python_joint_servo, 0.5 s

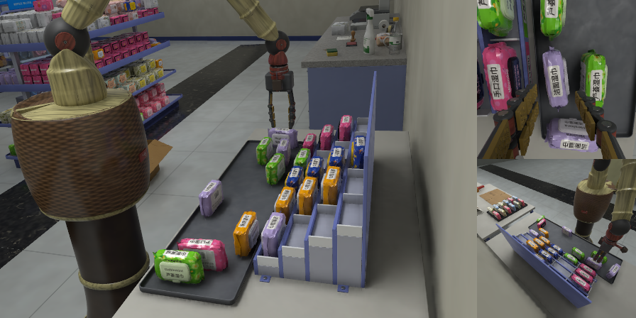R joints -25 40 29 74 0 37 123, 628 280 162, 1 0 -100, -99 12 -1, 52. Torso joints 406. Base. Camera 780 -1194 678, -20 89 -40, 98 17 -10
arm.servo_j([-0.439, 0.706, 0.501, 1.286, -0.009, 0.638, 2.140])
arm.gripper.move(0.052)
torso.move(0.406)
base.move(0.000, 0.000, 0.000)

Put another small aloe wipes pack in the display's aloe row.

arm.servo_j([-0.508, 0.652, 0.587, 1.401, 0.003, 0.500, 2.190])
